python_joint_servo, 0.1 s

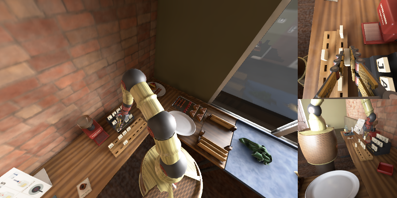R joints 3 32 27 98 51 48 29, 526 132 165, -14 58 -80, 97 24 0, 13. Torso joints 416. Base. Camera 42 145 1045, 52 -39 -76, -60 -80 0
arm.servo_j([0.056, 0.558, 0.475, 1.712, 0.886, 0.829, 0.515])
arm.gripper.move(0.013)
torso.move(0.416)
base.move(0.000, 0.000, 0.000)

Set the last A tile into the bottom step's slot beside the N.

arm.servo_j([0.108, 0.636, 0.429, 1.611, 0.803, 0.885, 0.562])
arm.gripper.move(0.000)
